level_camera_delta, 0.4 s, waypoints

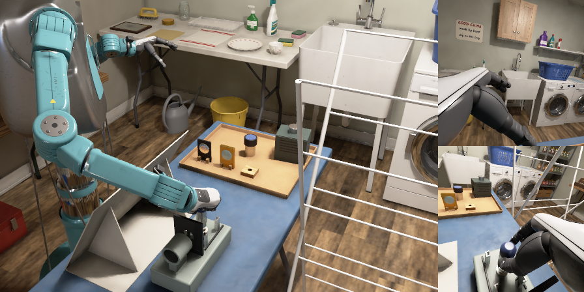R -49 759 913, -14 87 47, 95 -1 30, 13, tips 15 27 124, 15 65 125, 7 45 63. L -193 578 1603, 84 54 -10, -30 30 -91, 96, tips 15 12 123, 21 -106 124, 4 -106 125. Base. Camera 909, 0 52 85, 100 0 0

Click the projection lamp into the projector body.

R500510500500500500487t503525491i504475491 L500500500 B500500500
